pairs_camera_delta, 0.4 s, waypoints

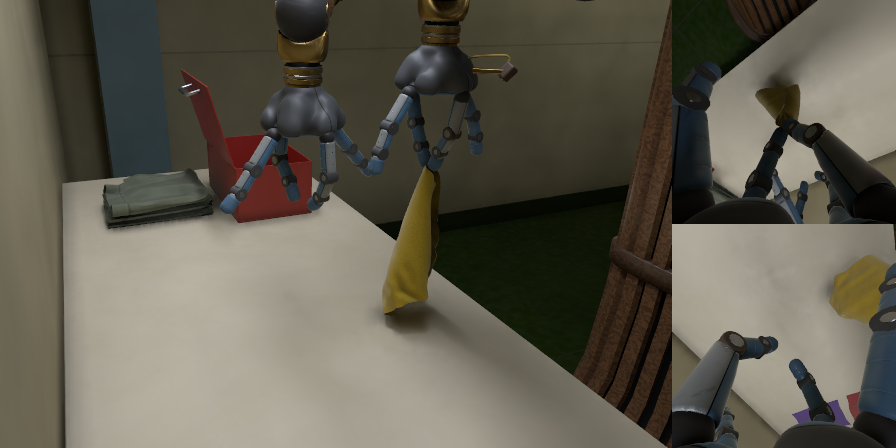R -53 -47 938, -2 93 38, 66 29 -69, 30, tips 0 -25 179, 146 0 157, 0 25 179, -143 0 160. L 157 -113 953, -2 92 38, 58 32 -75, 0, tips 0 11 183, 115 0 177, -1 -7 182, -116 0 177. Base. Camera 575, 2 -92 -38

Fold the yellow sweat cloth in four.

R: position x=-4 y=+1 z=+7 rotation rx=-1.2 ry=+8.2 rz=+2.6 grip=-1 thumb thumb_x=+0 thumb_y=+0 thumb_z=+0 index index_x=+0 index_y=+0 index_z=+0 middle middle_x=+0 middle_y=+0 middle_z=+0 ring ring_x=-4 ring_y=+0 ring_z=-4 | L: position x=+23 y=-10 z=-58 rotation rx=+0.0 ry=+0.5 rz=+0.1 thumb thumb_x=+0 thumb_y=-30 thumb_z=-19 index index_x=+1 index_y=+0 index_z=+0 middle middle_x=+1 middle_y=+35 middle_z=-24 ring ring_x=+0 ring_y=+0 ring_z=+0
